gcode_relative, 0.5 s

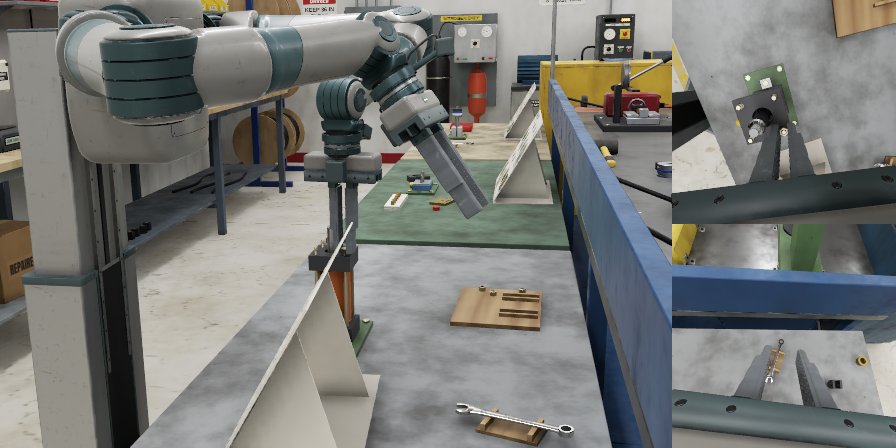R 654 -342 332, 57 -10 -82, -18 -98 0, 38. L 422 -56 191, 0 0 -100, 99 -15 0, 12. Base. Camera 676 -1420 561, -19 95 -23, 98 19 -3

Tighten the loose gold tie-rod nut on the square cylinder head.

T2 G91 G1 X0.0 Y0.0 Z0.0 A0.0 B0.0 C-0.2 S26.9
